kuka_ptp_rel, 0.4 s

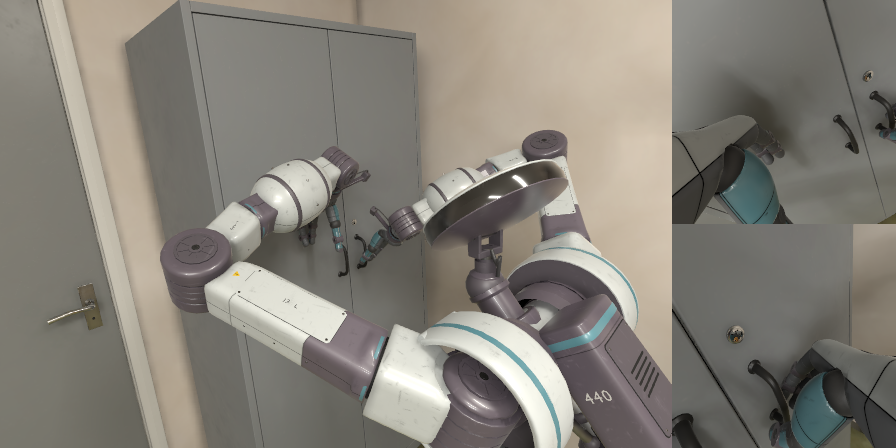R joints 7 130 33 128 56 -66 160, 754 -276 1042, 62 31 -72, 44 -90 -1, 29, tips 22 33 153, 30 83 155, 6 83 154. L joints 150 27 -79 106 80 -98 77, 693 -41 1164, 0 0 -100, -100 0 0, 109, tips 22 7 153, 30 -122 155, 6 -123 154. Torso joints 274. Camera -149 645 1480, 73 -64 -24, -68 -73 -9

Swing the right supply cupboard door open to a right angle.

R: PTP_REL {A1 -1.86, A2 -0.68, A3 2.60, A4 -0.96, A5 0.27, A6 -1.19, A7 -1.33}
R: GRIP(15.7)
R: SET_thumb({thumb_x 0.2, thumb_y 4.8, thumb_z 0.0})
R: SET_index({index_x 0.0, index_y -7.5, index_z 0.1})
R: SET_middle({middle_x 0.0, middle_y -6.6, middle_z 0.0})
L: PTP_REL {A1 0.05, A2 -0.02, A3 0.02, A4 -0.03, A5 0.02, A6 -0.04, A7 -0.01}
L: GRIP(76.8)
L: SET_thumb({thumb_x -0.8, thumb_y -14.2, thumb_z 0.1})
L: SET_index({index_x -0.1, index_y 14.3, index_z 0.2})
L: SET_middle({middle_x 0.1, middle_y 13.9, middle_z 0.0})
